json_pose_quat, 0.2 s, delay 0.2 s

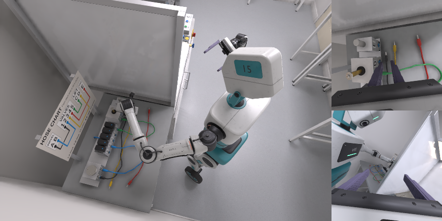R 341 -171 353, 11 99 -7, 92 -8 39, 128. L 577 378 75, 29 -6 -95, -79 -58 -20, 28. Base. Camera 8 609 1243, 30 -33 -89, -72 -69 1
{"right": {"position": [0.341, -0.171, 0.353], "rotation": [0.343, -0.438, -0.586, -0.589], "gripper": 0.128}, "left": {"position": [0.577, 0.378, 0.075], "rotation": [0.039, -0.878, 0.455, -0.146], "gripper": 0.028}, "base": [0.000, 0.000, 0.000]}

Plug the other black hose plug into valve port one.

{"left": {"position": [0.585, 0.371, 0.065], "rotation": [0.041, -0.866, 0.475, -0.149], "gripper": 0.020}}
